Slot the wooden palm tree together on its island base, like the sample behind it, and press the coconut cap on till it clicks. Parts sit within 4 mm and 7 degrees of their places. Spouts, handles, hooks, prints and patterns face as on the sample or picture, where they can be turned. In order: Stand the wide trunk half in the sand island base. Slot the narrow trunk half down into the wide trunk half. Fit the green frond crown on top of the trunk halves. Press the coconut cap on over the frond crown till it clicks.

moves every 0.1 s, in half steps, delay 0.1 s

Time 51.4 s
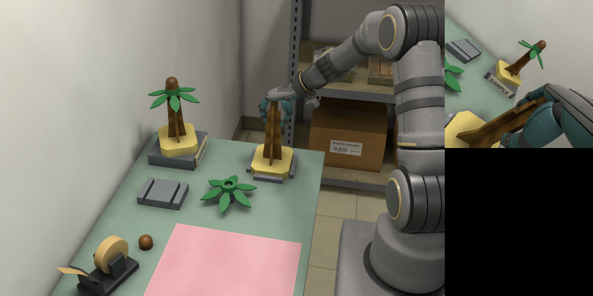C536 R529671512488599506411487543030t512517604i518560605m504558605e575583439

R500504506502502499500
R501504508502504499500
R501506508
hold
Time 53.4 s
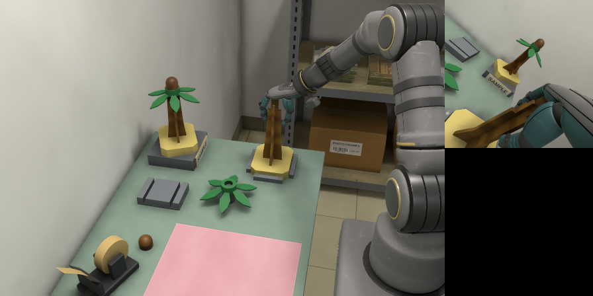C536 R530671513488599506410486542038t513513605i518564605m504563605e575584440

R499498496491484505500t500501500
R499496496493486505500
R499498498495490504500
hold
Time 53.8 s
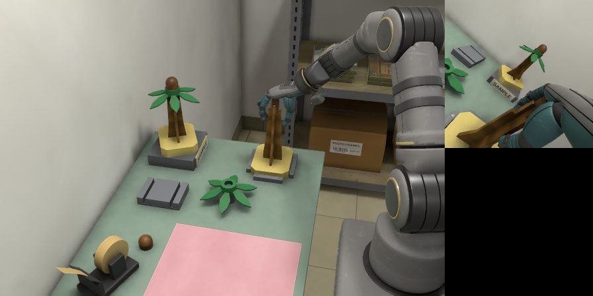C536 R530670513485599501407485535039t513513605i518565605m504565605e576585442

hold
hold
R497500499500498500500
hold
hold
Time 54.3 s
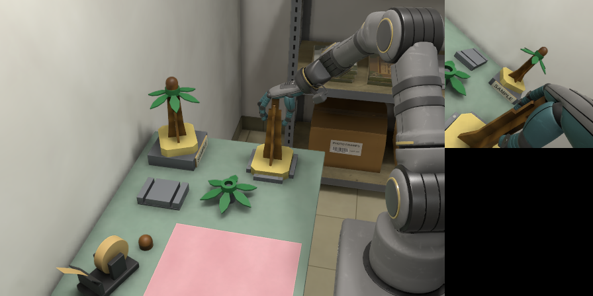C536 R529670513484599500407485533039t513513605i518565605m504565605e576586442

hold
R500498500t500506500i500495500m500495500
hold
Rt500506500i500495500m500495500
Rt500504499m500500499
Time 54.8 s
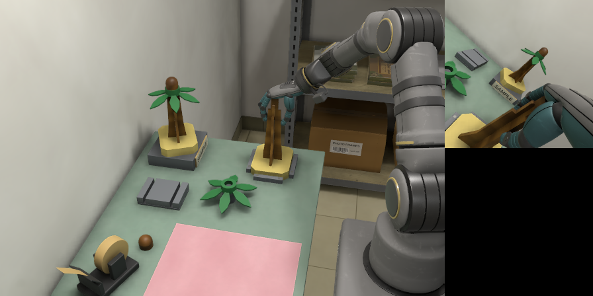C536 R530670513484599500407485533031t513517605i518562606m504560605e576586442

Rt500504499i500497499m500501500
Rt500506499i500495499m500499500
hold
hold
R498500501
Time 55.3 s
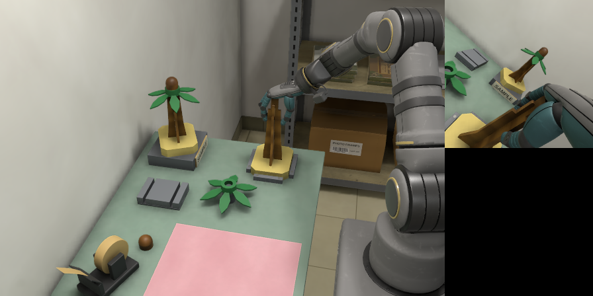C536 R530670513484599500407485533030t513518605i518561606m504559605e576586442

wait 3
R500500500500502500500
hold
R500500500500504500500
R498500501500504500500
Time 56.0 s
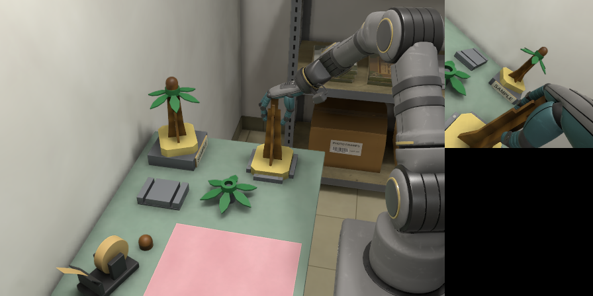C536 R530670513484599500407485534029t513518605i518561606m504559605e576586442

R498500501500504500500
R498502501500504500500
R498502501500504500500
R500504500
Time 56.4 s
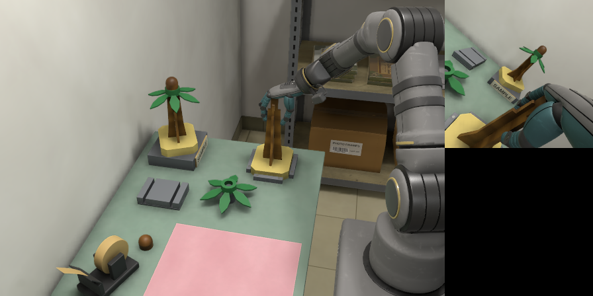C536 R530670513484599500408485536029t512518605i518561606m504559605e576585442

R500504500500502500500
hold
Rt502505499
hold
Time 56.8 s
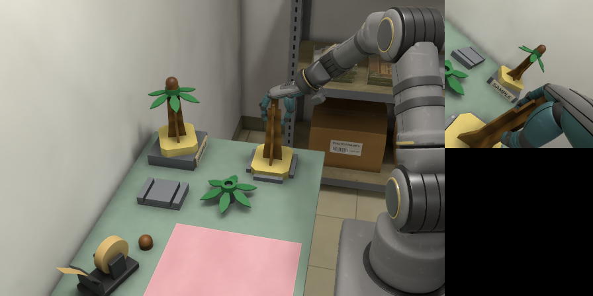C536 R530671513484599500408485537029t512518605i518561606m504559605e576585442

hold
hold
R497502499500502500500
hold
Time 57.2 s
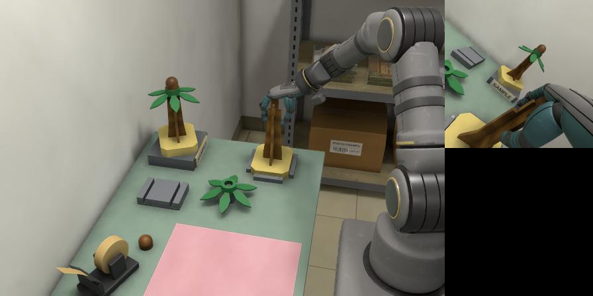C536 R530671513484599501408485537029t513518605i518561606m504559605e576585442

R497500499500504500500
hold
R498500501500504500500
R498502501500504500500
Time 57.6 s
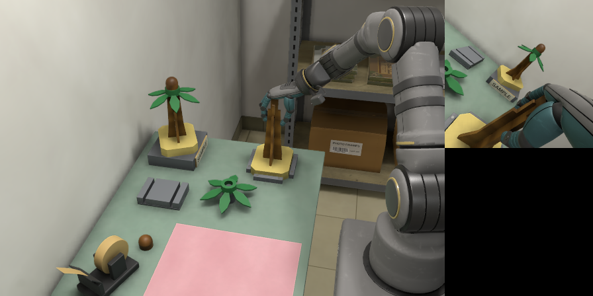C536 R530671513484599501409485539029t513518605i518561606m504559605e576585442

hold
R498502501500504500500
R500504500
hold
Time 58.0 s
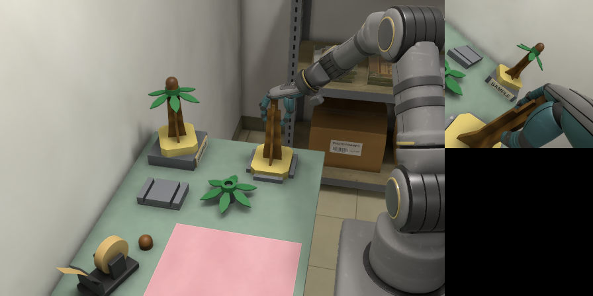C536 R530671513484599501410485541029t513518605i518561606m504559605e576585441

R500506500500502500500
hold
hold
hold
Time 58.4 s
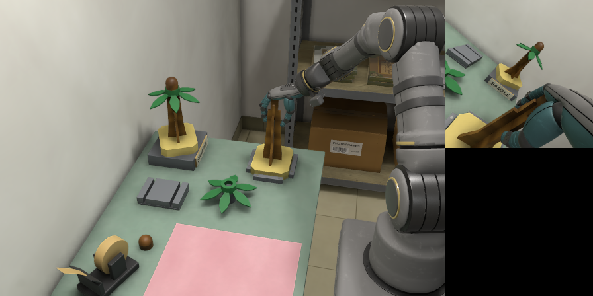C536 R530671513484599501410485541029t513518605i518561606m504559605e576585441

hold
R497504499
R497506497501500497500
R496508495503498497500
R498510494506498498500
R498510494506498498500
